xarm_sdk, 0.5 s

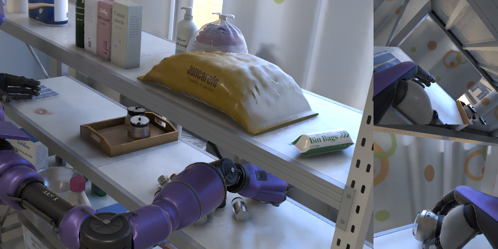R 850 -732 59, 57 37 -74, 75 -61 27, 76, tips 26 29 218, 42 133 220, 11 127 219, -17 71 101, -38 71 91. L 519 451 91, 44 -90 -9, -90 -43 -5, 168, tips 26 19 216, 37 -182 218, 7 -183 219, -22 -184 213, -49 -181 180. Camera -458 -1663 948, 64 66 -39, 74 -66 9
right.set_servo_cartesian([849.6, -731.6, 58.7, 159.7, -38.1, 63.9])
right.set_gripper_position(382)
right.move_thumb(26.1, 28.6, 217.6)
right.move_index(41.7, 133.4, 219.5)
right.move_middle(10.7, 127.3, 218.5)
right.move_ring(-17.5, 71.3, 100.8)
right.move_little(-37.6, 71.3, 91.0)
left.set_servo_cartesian([518.8, 450.8, 90.9, -149.2, -83.9, -95.0])
left.set_gripper_position(850)
left.move_thumb(26.3, 18.5, 216.2)
left.move_index(36.8, -182.4, 218.3)
left.move_middle(7.0, -182.9, 219.2)
left.move_ring(-21.9, -184.0, 212.8)
left.move_little(-49.0, -180.8, 180.0)

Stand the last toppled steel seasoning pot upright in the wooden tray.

right.set_servo_cartesian([813.1, -636.9, 105.1, 151.1, -27.7, 82.3])
right.set_gripper_position(309)
right.move_thumb(28.3, 53.7, 213.6)
right.move_index(40.6, 118.3, 217.5)
right.move_middle(10.7, 116.4, 216.5)
right.move_ring(-17.7, 75.6, 97.5)
right.move_little(-37.6, 72.8, 88.9)
left.set_servo_cartesian([518.1, 451.6, 90.9, -148.1, -83.9, -96.1])
left.move_thumb(26.2, 18.5, 216.2)
left.move_ring(-21.9, -183.9, 212.8)
